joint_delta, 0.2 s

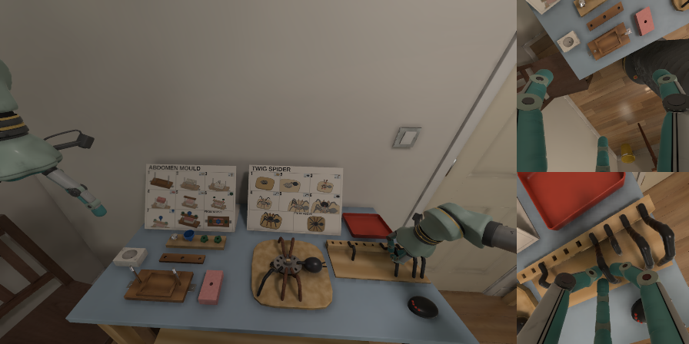R joints 98 72 -116 98 -118 65 -16, 505 -474 84, 31 -1 -95, -84 -47 -27, 13, tips 0 -9 148, 17 10 148, -12 7 147. L joints 147 66 -117 105 -116 140 -105, 368 399 396, 0 0 -100, 0 -100 0, 142, tips 0 82 147, 71 -41 147, -71 -41 147. Torso joints 369. Base. Camera 115 1 629, 87 1 -50, 1 -100 0

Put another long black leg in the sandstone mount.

R500500500500500500500487t500502498i494496497m504498498 B500500500
